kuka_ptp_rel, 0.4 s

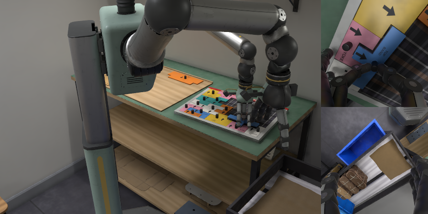R joints 3 126 -6 115 -72 31 27, 382 -501 339, 0 0 -100, 0 100 0, 126, tips 0 -75 145, 23 74 147, 0 74 147, -23 74 147. L joints 86 12 -109 78 -68 1 45, 551 38 52, -1 -3 -100, 37 93 -3, 7, tips 0 13 144, 23 -78 144, 0 -12 145, -23 -83 144. Torso joints 801. Base. Camera -60 -1249 873, 15 86 -48, 98 -20 -5

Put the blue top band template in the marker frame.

L: PTP_REL {A1 -0.54, A2 -0.18, A3 -0.24, A4 -0.47, A5 0.43, A6 -0.28, A7 -0.25}
L: GRIP(0.0)
